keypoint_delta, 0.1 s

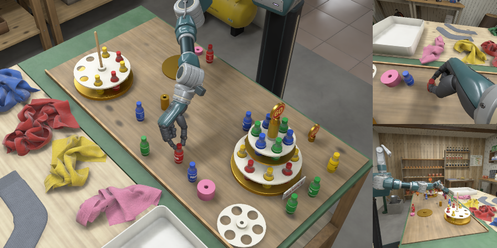R -30 1103 921, 24 87 -44, -89 0 -46, 6, tips 15 30 124, 16 58 125, 7 43 71, -10 40 64, -21 39 57. Base. Camera 1193, 0 74 67, 100 0 0

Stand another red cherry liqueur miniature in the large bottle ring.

R500499500494499497504499503t500507499i500495498m500500497r500500497l501501497 B500500500
